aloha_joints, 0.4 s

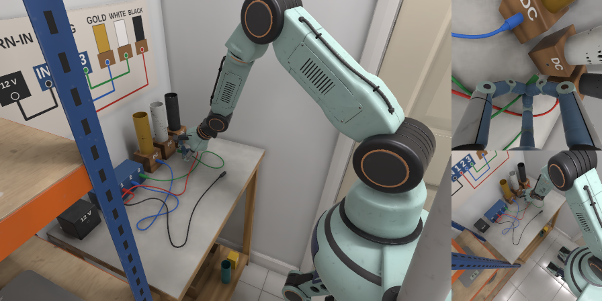R joints 17 42 109 -29 -19 80, 585 -157 39, 63 -6 -77, 31 -90 32, 1, tips 0 -9 134, 5 3 131, -8 6 134. Torso joints 275. Base. Camera 92 530 627, 35 -74 -57, -91 -42 0
[0.301, 0.724, 1.897, -0.509, -0.335, 1.392, 0.00, 0.000, -0.009, 0.134, 0.005, 0.003, 0.131, -0.008, 0.006, 0.134, 0.275, 0.000, 0.000, 0.000]

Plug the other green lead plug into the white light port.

[0.298, 0.755, 1.824, -0.568, -0.324, 1.438, 0.00, 0.000, 0.000, 0.127, -0.003, -0.002, 0.125, 0.003, -0.002, 0.124, 0.275, 0.000, 0.000, 0.000]
